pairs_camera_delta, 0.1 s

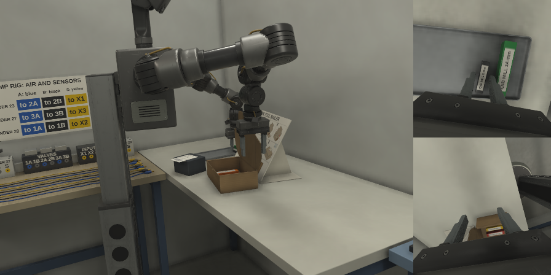R 172 51 1354, 6 96 27, -97 11 -19, 66. L 165 60 2125, 1 92 40, 95 -13 27, 30. Base. Camera 540, -7 -98 -21

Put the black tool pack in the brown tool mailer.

R: position x=+0 y=+0 z=+0 | L: position x=+0 y=+0 z=+0 grip=-30 | base forward=+0 left=+0 turn_left=+0.0
